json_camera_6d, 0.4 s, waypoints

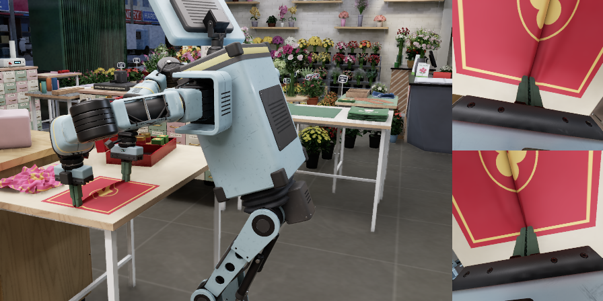R -369 102 1630, -6 99 15, -93 -11 35, 2. L -467 163 1389, 2 95 30, 93 10 -36, 2. Base. Camera 525, 2 -97 -25
{"right": {"position": [-0.369, 0.102, 1.630], "rotation": [-0.359, 0.114, -0.926, -0.931, -0.109, 0.348], "gripper": 0.002}, "left": {"position": [-0.467, 0.163, 1.389], "rotation": [0.370, -0.286, 0.884, 0.929, 0.098, -0.357], "gripper": 0.002}, "base": [0.000, 0.000, 0.000]}

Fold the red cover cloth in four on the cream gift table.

{"right": {"position": [-0.369, 0.096, 1.629], "rotation": [-0.359, 0.113, -0.926, -0.931, -0.109, 0.348], "gripper": 0.000}, "left": {"position": [-0.467, 0.157, 1.387], "rotation": [0.370, -0.286, 0.884, 0.929, 0.098, -0.357], "gripper": 0.000}, "base": [0.000, 0.000, 0.000]}
